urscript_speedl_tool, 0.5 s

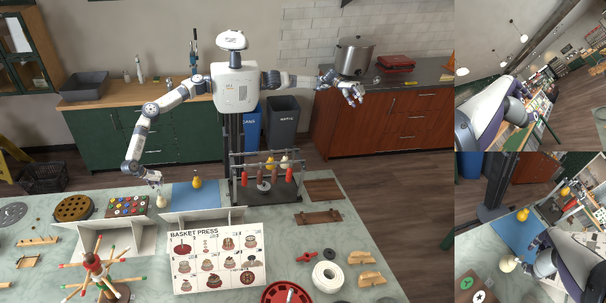R -425 1106 1101, 0 100 0, 91 0 40, 17, tips 15 24 124, 16 69 126, 6 43 74, -10 40 66, -21 39 59. L 608 654 1184, 32 64 -70, -27 77 58, 17, tips 15 -24 124, 15 -69 126, 7 -43 74, -10 -40 66, -22 -39 60. Base. Camera 1274, -2 62 78, 100 3 0

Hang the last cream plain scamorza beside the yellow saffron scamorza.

speedl(in_tool([-0.001, -0.001, 0.026, 0.00, 0.00, -0.08]), a=5) # right
rq_move(211) # right
set_thumb([0.000, 0.000, 0.000]) # right
set_index([0.000, 0.000, 0.000]) # right
set_middle([0.000, 0.000, 0.000]) # right
set_ring([0.000, 0.000, 0.000]) # right
set_little([0.000, 0.000, 0.000]) # right
speedl(in_tool([0.000, 0.000, 0.000, 0.00, 0.00, 0.00]), a=5) # left
rq_move(210) # left
set_thumb([0.000, 0.000, 0.000]) # left
set_index([0.000, 0.000, 0.000]) # left
set_middle([0.000, 0.000, 0.000]) # left
set_ring([0.000, 0.000, 0.000]) # left
set_little([0.000, 0.000, 0.000]) # left
set_base([0.000, 0.000, 0.000])
